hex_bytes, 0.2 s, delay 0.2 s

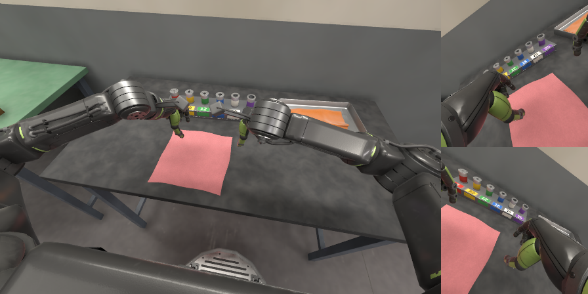R 67 410 368, -16 98 10, 20 -7 98, 33, tips 15 14 124, 15 80 125, 6 43 74, -10 40 66, -21 39 59. L -117 411 405, 18 98 3, -18 6 -98, 33, tips 15 -14 124, 15 -80 125, 7 -44 74, -10 -40 66, -22 -39 59. Base. Head 10 52. Camera 541, 0 79 61, 100 0 0

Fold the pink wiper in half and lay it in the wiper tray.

800800800800800800A8D800800800800800800800800800800800800800800800800800800800800800A608008008008008008008008008008008008008008008007599437FB800800
